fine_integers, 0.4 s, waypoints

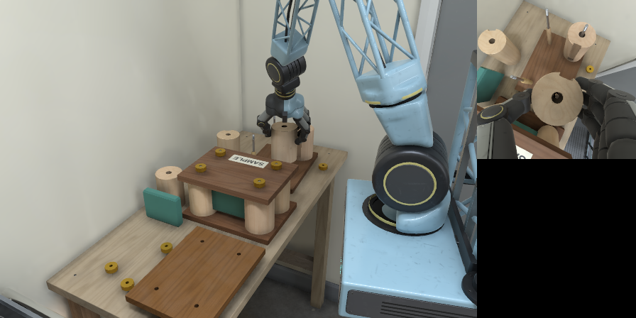R 376 -446 196, 7 -44 -89, -99 -16 0, 77, tips 0 -50 176, 30 42 178, 0 51 178, -30 44 178. Base. Camera 197 785 754, 23 -85 -47, -97 -25 -3
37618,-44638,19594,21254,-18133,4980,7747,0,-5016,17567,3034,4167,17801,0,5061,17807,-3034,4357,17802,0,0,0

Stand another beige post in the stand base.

37596,-44555,18987,21263,-18137,4995,6257,0,-2044,16979,3034,2527,17510,0,3487,17615,-3034,2701,17555,-2,0,0
